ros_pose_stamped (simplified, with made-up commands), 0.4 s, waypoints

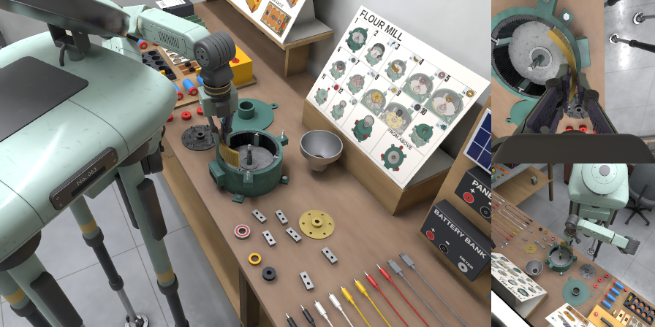R 393 -132 961, 0 -1 -100, -77 64 -1, 10. Base. Camera -224 -598 1651, 59 38 -71, 53 -85 0
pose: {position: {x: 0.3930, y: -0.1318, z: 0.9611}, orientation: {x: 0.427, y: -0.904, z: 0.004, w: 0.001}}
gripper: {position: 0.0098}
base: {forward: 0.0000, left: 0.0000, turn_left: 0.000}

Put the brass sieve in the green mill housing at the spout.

pose: {position: {x: 0.3925, y: -0.1331, z: 0.9574}, orientation: {x: 0.425, y: -0.905, z: 0.004, w: 0.001}}
gripper: {position: 0.0000}
base: {forward: 0.0004, left: 0.0000, turn_left: 0.001}
